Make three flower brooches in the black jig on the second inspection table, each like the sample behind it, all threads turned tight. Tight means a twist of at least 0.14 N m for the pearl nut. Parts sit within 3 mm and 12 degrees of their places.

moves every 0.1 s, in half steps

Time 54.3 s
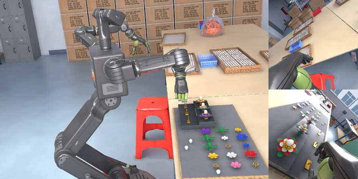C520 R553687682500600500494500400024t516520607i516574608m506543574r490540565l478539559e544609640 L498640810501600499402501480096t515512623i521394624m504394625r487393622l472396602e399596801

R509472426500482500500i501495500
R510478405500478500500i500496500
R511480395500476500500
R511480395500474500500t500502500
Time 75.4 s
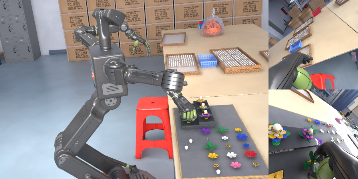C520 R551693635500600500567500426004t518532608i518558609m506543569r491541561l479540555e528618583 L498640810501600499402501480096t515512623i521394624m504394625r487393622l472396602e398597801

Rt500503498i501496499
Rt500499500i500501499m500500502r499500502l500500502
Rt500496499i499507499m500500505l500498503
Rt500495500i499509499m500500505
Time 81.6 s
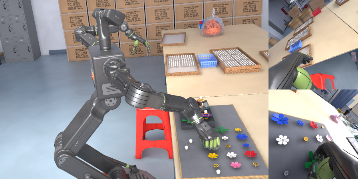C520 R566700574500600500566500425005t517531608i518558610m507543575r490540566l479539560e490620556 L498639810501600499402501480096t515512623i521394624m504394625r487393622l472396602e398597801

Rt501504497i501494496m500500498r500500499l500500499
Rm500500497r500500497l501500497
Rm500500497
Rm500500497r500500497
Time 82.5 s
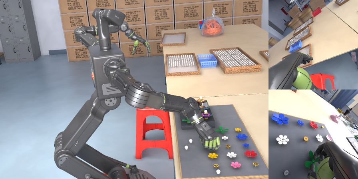C520 R566700574500600500566500425004t518532607i519559610m507543569r490541561l479540556e490620556 L498639810501600499402501480096t515512623i521394624m504394625r487393622l472396602e398597801

R502476502
R499470506
R495470533
R489474562
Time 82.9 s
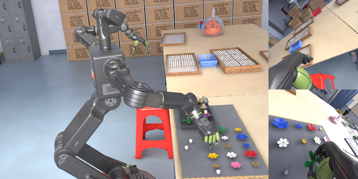C520 R566694577500600500566500425004t518532607i519559610m507543569r490541561l479540556e488620556 L498639810501600500402501480096t515512623i521394624m504394625r487393622l472396602e399597801

R484474585500498500500
R480472598e545488518 Le500502500
R481474602
R481474604
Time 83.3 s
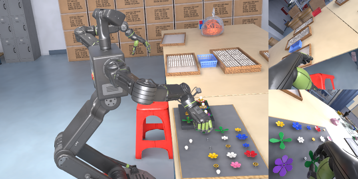C520 R562688597501600500567499425004t518532607i519559610m507543569r490541561l479540556e498618559 L498639810501600500402501480096t515512623i521394624m504394625r487393622l472396602e399597801

R479480604500498502500
R479482604
R479486604e586480564
R479490604500498502500e586486572
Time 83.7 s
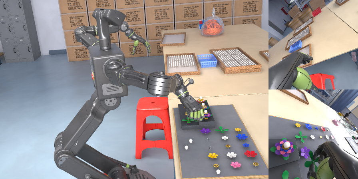C520 R557685620500600500567500426004t518532607i519559610m507543569r490541561l479540556e515614570 L498639810501600500402501480096t515512623i521394624m504394625r487393622l472396602e399597801

R479494604e583490583
R479500604
R479502604
R481504600500498500500e562498604
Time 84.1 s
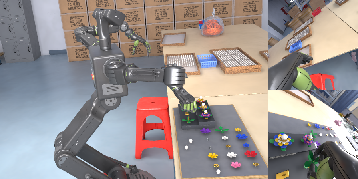C520 R552684644500600500568500427004t518532607i519559610m507543569r490541561l479540556e533614590 L498640810501600499402501480096t515512623i521394624m504394625r487393622l472396602e399597801

R484504581e546486592
R487500559e529478572
R492500529e514484540
hold
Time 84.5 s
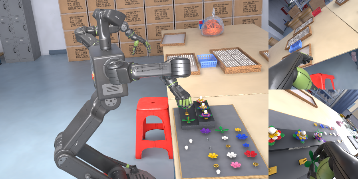C520 R549685657500600499568499427004t518532607i519559610m507543569r490541561l479540556e540611606 L498640810501600499402501480096t515512623i521394624m504394625r487393622l472396602e399597801

hold
hold
R500498500
hold
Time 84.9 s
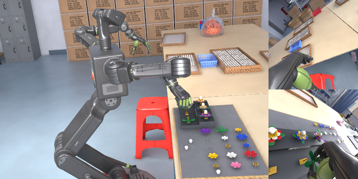C520 R549685657500600500568500427004t518532607i519559610m507543569r490541561l479540556e540611606 L498640810501600499402501480096t515512623i521394624m504394625r487393622l472396602e399597801

R504502501
R515506504
R519510507
R515514506502502500500
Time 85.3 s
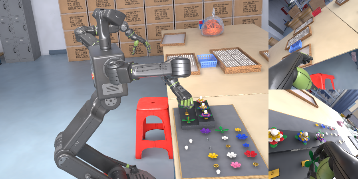C520 R551686659500600499569500427004t518532607i519559610m507543569r490541561l479540556e540611607 L498640810501600499402501480096t515512623i521394624m504394625r487393622l472396602e398597801

R509514503
R502510500
R500508498
R500508498
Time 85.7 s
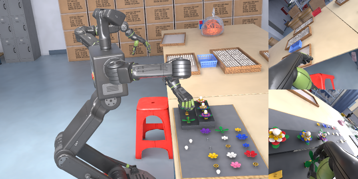C520 R552689659500600500568500427004t518532607i519559610m507543569r490541561l479540556e541613607 L498640810501600499402501480096t515512623i521394624m504394625r487393622l472396602e399597801

R500514498
R500520498
R500520498
R500514498
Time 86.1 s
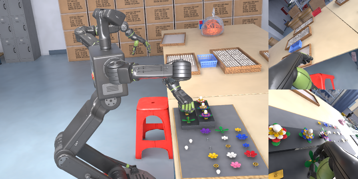C520 R552693659500600500568500426004t518532607i519559610m507543569r490541561l479540556e541615608 L498640810501600499402501480096t515512623i521394624m504394625r487393622l472396602e399597801

R500506500
hold
R500500498
hold
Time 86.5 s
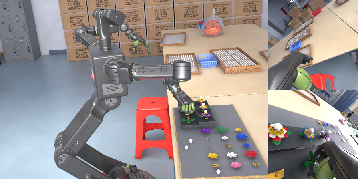C520 R552694659500600500568500427004t518532607i519559610m507543569r490541561l479540556e541616608 L498640810501600499402501480096t515512623i521394624m504394625r487393622l472396602e399597801

hold
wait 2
R497500496
hold
hold
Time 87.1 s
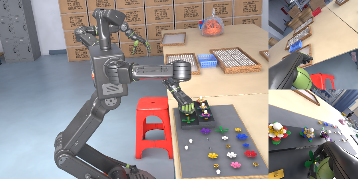C520 R552694659500600500568500427004t518532607i519559609m507543569r490541561l479540556e541616608 L498640810501600499402501480096t515512623i521394624m504394625r487393622l472396602e399597801

hold
Rt499502499i500495498
Rt499499499i499501498m500500502r500500502l500500501
Rt499496499i499507498m500500504l500500502
Rt499494500i499508498m500500502r500501503
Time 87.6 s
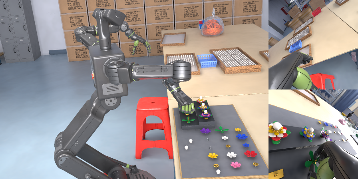C520 R552694659500600500568500427007t517530606i518561608m507543571r490541563l478540557e541616608 L498640810501600499402501480096t515512623i521394624m504394625r487393622l472396602e399597801

R500498498t500495501i499508499m500500502r500500502l500500502
Rt500497500i500504500m500500502r500500502
Ri500501500
Rt500501499r500499501l501500501
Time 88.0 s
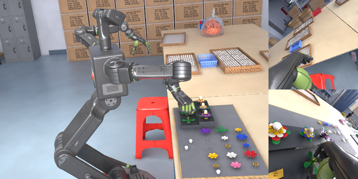C520 R552694659500600500568500427015t517526606i517568607m507543574r490540566l479540559e541616608 L498640810501600499402501480096t515512623i521394624m504394625r487393622l472396602e399597801

Rt500501500
Rl501499501
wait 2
R500488498
R500476498
R500468498
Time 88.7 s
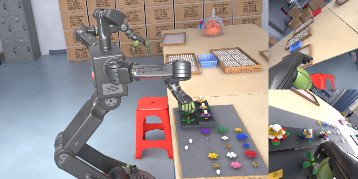C520 R552692659500600500568500427014t517526606i517568607m507543574r490540566l479539560e541615608 L498640810501600499402501480096t515512623i521394624m504394625r487393622l472396602e399597801

R503462495
R515458478
R528458455
R541460435
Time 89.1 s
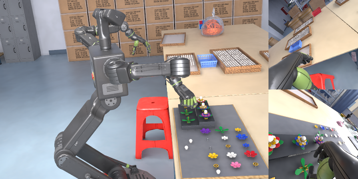C520 R555683654500600500568500427014t517526606i517568607m507543574r490540566l479539560e538609601 L498640810501600499402501480096t515512623i521394624m504394625r487393622l472396602e399597801

R551464424
R554476417
R556486415498502500500
R558494414e459494443
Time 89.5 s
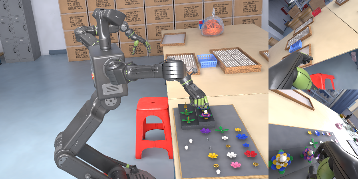C520 R567678637499600500567500426014t517526606i517568607m507543574r490540566l479539560e529607585 L498640810501600499402501480096t515512623i521394624m504394625r487393622l472396602e398597801

R560500414
R558508414
R554522417
R546544428500502500500
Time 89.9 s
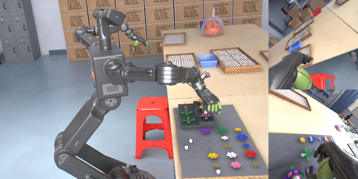C520 R580680619499600500567500426014t517526606i517568607m507543574r490540566l479539560e522608576 L498639810501600499402501480096t515512623i521394624m504394625r487393622l472396602e398597801

R539564439
R525564462
R513552480
R505528493
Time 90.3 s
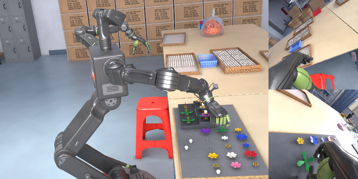C520 R586693609499600500567501425014t517526606i517568607m507543574r490540566l479539560e522614576 L498639810501600499402501480096t515512623i521394624m504394625r487393622l472396602e398597801

hold
R498500500500500498500
hold
hold
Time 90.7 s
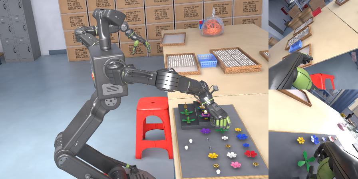C520 R586694609500600500567500425014t517526606i517568607m507543574r490540566l479539560e522614576 L498640810501600499402501480096t515512623i521394624m504394625r487393622l472396602e399597801

R500498500
hold
R500498502
R500498502
hold
R500498500
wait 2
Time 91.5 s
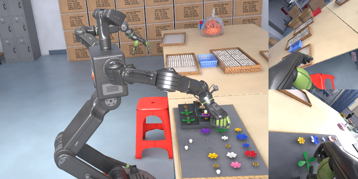C520 R586694609500600500567500425014t517526606i517568607m507543574r490540566l479539560e522614576 L498640810501600499402501480096t515512623i521394624m504394625r487393622l472396602e399597801

R507508503
R511516506
R511522504
R507522503
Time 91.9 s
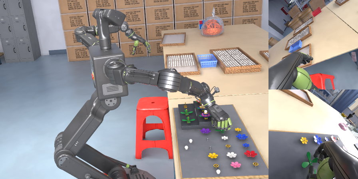C520 R588698611500600500567500425014t517526606i517568607m507543574r490540566l479539560e524616578 L498640810501600499402501480096t515512623i521394624m504394625r487393622l472396602e399597801

R502522502
R502516500
R500510498
hold
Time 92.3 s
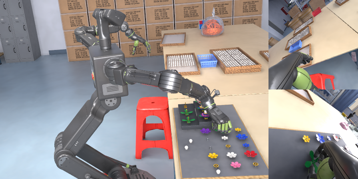C520 R589701611500600500567500425014t517526606i517568607m507543574r490540566l479539560e525617579 L498640810501600499402501480096t515512623i521394624m504394625r487393622l472396602e399597801

hold
Rt500505500i500495500
hold
hold
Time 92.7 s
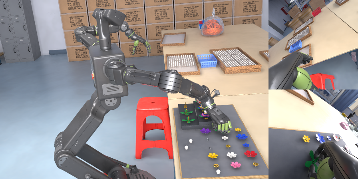C520 R589701611500600500567500425009t517529607i518564608m507543574r490540566l479539560e525617579 L498640810501600499402501480096t515512623i521394624m504394625r487393622l472396602e399597801

Ri500495500
hold
Rt500503499i500495500
Rt500504500i501495500
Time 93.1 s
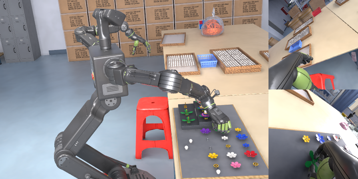C520 R589701611500600500567500425007t517530607i518561609m507543574r490540566l479539560e525617579 L498640810501600499402501480096t515512623i521394624m504394625r487393622l472396602e399597801

Ri501494500
Rt500505499i501494499
Ri501493499
Ri500498498
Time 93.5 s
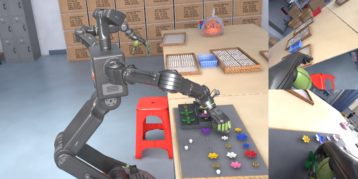C520 R589701611500600500567500425005t517531608i518559610m507543574r490540566l479539560e525617579 L498640810501600499402501480096t515512623i521394624m504394625r487393622l472396602e399597801

Rt500505499
Rt501503498i501495497
Rm500500498r500501498l500500498
Rm500500497r500500497
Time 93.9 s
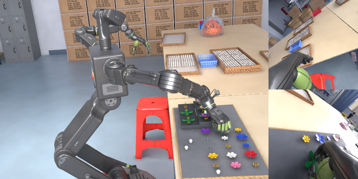C520 R589701611500600500567500425005t517531607i518559609m507543573r490540565l479539559e525617579 L498640810501600499402501480096t515512623i521394624m504394625r487393622l472396602e399597801

Ri501494498m500500497r500500497l500500497
Rm500500497r500500497
hold
Rm500501498r500501498l500501499
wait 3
R500502500
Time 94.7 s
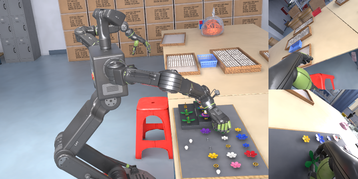C520 R589701611500600500567500425005t518531607i518559609m507544569r490541561l478540555e525617579 L498640810501600499402501480096t515512623i521394624m504394625r487393622l472396602e399597801

hold
hold
R500500498
hold
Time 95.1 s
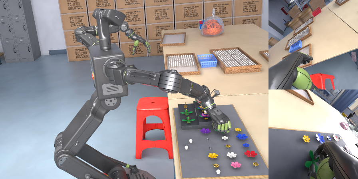C520 R589701611500600500567500425005t518532607i518559609m507544569r490541561l478540555e525617579 L498640810501600499402501480096t515512623i521394624m504394625r487393622l472396602e399597801

R500496498
R500488500
R500480500e498486498
R500472500
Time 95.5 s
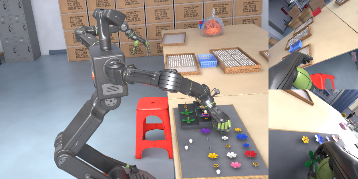C520 R589699611500600500567500425005t518531607i518559609m507544569r490541561l478540555e525616579 L498640810501600499402501480096t515512623i521394624m504394625r487393622l472396602e399597801

R498460502
R495444509
R487432524
R475430546
